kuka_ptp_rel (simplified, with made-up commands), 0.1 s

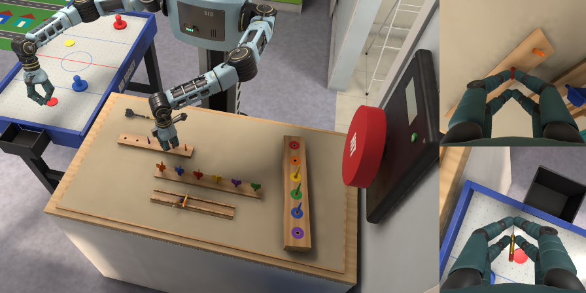R joints 61 71 -56 62 -87 75 -133, 539 -536 83, 31 18 -94, 50 -87 0, 0, tips 19 -5 131, 19 8 131, -19 10 131, -19 -11 131. L joints 94 6 -109 59 104 -77 -76, 559 28 59, 0 0 -100, 59 81 0, 1, tips 19 8 131, 19 -9 131, -19 -7 131, -19 5 131. Torso joints 645. Base. Camera 1232 481 1142, -55 -20 -81, -34 94 0

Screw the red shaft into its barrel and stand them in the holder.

L: GRIP(0.0)
L: SET_index({index_x 0.0, index_y 0.9, index_z -0.6})
L: SET_middle({middle_x 0.0, middle_y 1.3, middle_z -0.8})
